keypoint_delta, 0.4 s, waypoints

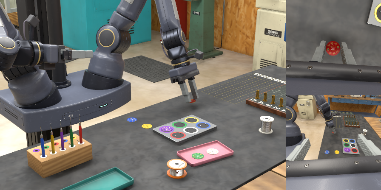R -194 364 1251, 74 19 64, 67 -14 -73, 110. L 173 623 1542, 29 92 -28, -69 0 -72, 34. Camera 657, 0 37 93, 100 1 0

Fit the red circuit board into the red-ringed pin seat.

R500500500 L471474349483501505474501466
